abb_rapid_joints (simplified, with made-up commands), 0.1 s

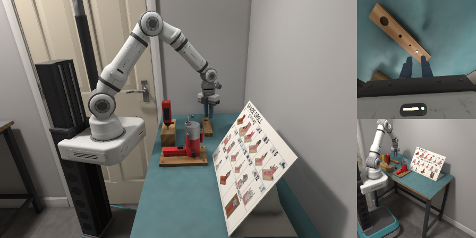R joints -35 34 104 0 42 -29, 492 306 103, 0 0 -100, 90 -43 0, 20. Torso joints 535. Camera 667 -790 564, -28 88 -39, 96 28 -5
MoveAbsJ [-35.3,33.8,104.2,-0.1,42.1,-29.2], v10, fine, tool0;
g_MoveTo 19.7;
Set_torso [535.0];

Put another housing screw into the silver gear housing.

MoveAbsJ [-35.3,37.9,105.1,-0.1,37.0,-29.2], v300, fine, tool0;
